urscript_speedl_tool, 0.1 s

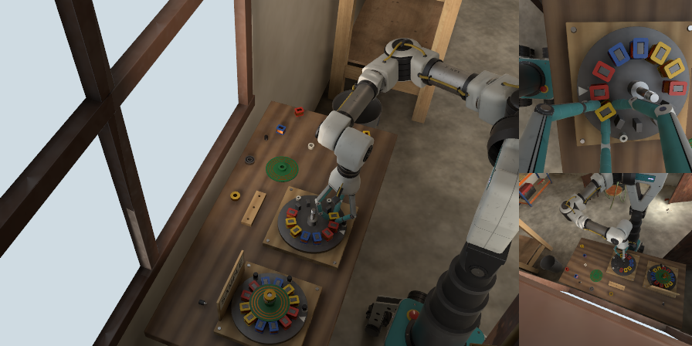R 206 1339 945, -9 100 -1, -59 -4 81, 22, tips 0 -16 199, 15 9 199, -16 10 199. Base. Camera 1386, 0 77 64, 100 0 0

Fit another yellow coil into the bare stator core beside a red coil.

speedl(in_tool([-0.001, 0.001, 0.006, 0.00, 0.00, 0.00]), a=5)
rq_move(243)
set_thumb([0.000, -0.045, 0.010])
set_index([0.050, 0.035, 0.015])
set_middle([-0.055, 0.040, 0.020])
set_base([0.000, 0.000, 0.00])
